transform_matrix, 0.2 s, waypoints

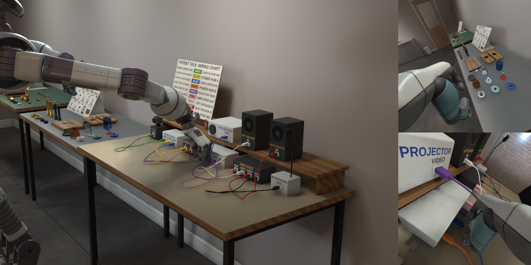R 849 -368 821, 7 8 -99, 11 -99 -7, 0, tips 23 49 133, 28 65 135, 9 56 78. L 565 513 1039, 25 0 -97, 0 -100 0, 11, tips 24 -36 133, 26 -80 135, 8 -54 93. Base. Camera -505 -2199 1571, 57 78 -26, 81 -59 0
right matrix: 0.991 0.114 0.072 0.849 0.109 -0.991 0.076 -0.368 0.081 -0.068 -0.994 0.821; gripper: 0.000; thumb: 0.023 0.049 0.133; index: 0.028 0.065 0.135; middle: 0.009 0.056 0.078
left matrix: 0.968 -0.002 0.250 0.565 -0.001 -1.000 -0.004 0.513 0.250 0.004 -0.968 1.039; gripper: 0.011; thumb: 0.024 -0.036 0.133; index: 0.026 -0.080 0.135; middle: 0.008 -0.054 0.093
base: 0.000 0.000 0.000

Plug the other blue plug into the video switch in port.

right matrix: 0.991 0.112 0.074 0.851 0.107 -0.992 0.074 -0.367 0.082 -0.065 -0.995 0.819; thumb: 0.029 0.074 0.115; index: 0.034 0.041 0.117; middle: 0.009 0.055 0.079
left matrix: 0.969 -0.002 0.246 0.569 -0.001 -1.000 -0.004 0.513 0.246 0.004 -0.969 1.036; index: 0.025 -0.080 0.136
base: 0.000 0.000 0.001
